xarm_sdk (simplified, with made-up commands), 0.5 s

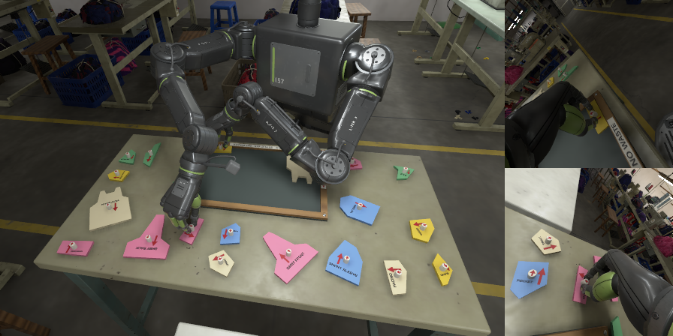R 619 -7 24, 3 0 -100, 100 6 3, 2, tips 15 34 125, 16 56 126, 6 45 64, -10 42 58, -22 41 53. L 327 -138 34, 1 -1 -100, -35 94 -1, 8, tips 15 -31 124, 16 -62 125, 7 -45 65, -10 -41 58, -22 -41 53. Base. Camera 867 366 608, -60 -42 -69, -55 84 -3
right.set_servo_cartesian([619.2, -6.9, 23.8, 178.1, 0.1, 93.3])
right.set_gripper_position(14)
right.move_thumb(15.1, 33.7, 124.6)
right.move_index(16.0, 55.6, 126.3)
right.move_middle(6.2, 44.8, 64.4)
right.move_ring(-9.8, 42.2, 57.6)
right.move_little(-21.6, 40.7, 52.7)
left.set_servo_cartesian([327.0, -138.3, 34.4, -179.4, 0.6, -159.8])
left.set_gripper_position(69)
left.move_thumb(15.5, -30.8, 124.1)
left.move_index(15.6, -62.3, 125.3)
left.move_middle(6.6, -45.0, 64.6)
left.move_ring(-10.3, -41.5, 58.1)
left.move_little(-21.7, -41.4, 52.8)
base.move(0.0, 0.0, 0.0)

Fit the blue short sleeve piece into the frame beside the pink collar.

right.set_servo_cartesian([619.3, -6.9, 23.2, 178.1, 0.2, 93.3])
right.set_gripper_position(0)
right.move_thumb(15.6, 42.4, 122.1)
right.move_index(17.3, 46.8, 123.6)
right.move_middle(6.2, 44.8, 64.2)
right.move_ring(-9.8, 42.3, 57.3)
right.move_little(-21.4, 40.8, 52.7)
left.set_servo_cartesian([355.9, -56.5, 56.8, -179.3, 0.8, -137.8])
left.set_gripper_position(126)
left.move_thumb(15.5, -26.7, 124.1)
left.move_index(15.0, -67.6, 125.4)
left.move_middle(6.6, -43.7, 72.3)
left.move_ring(-10.1, -40.6, 63.0)
left.move_little(-21.3, -39.2, 58.8)
base.move(-0.1, -0.1, 0.0)
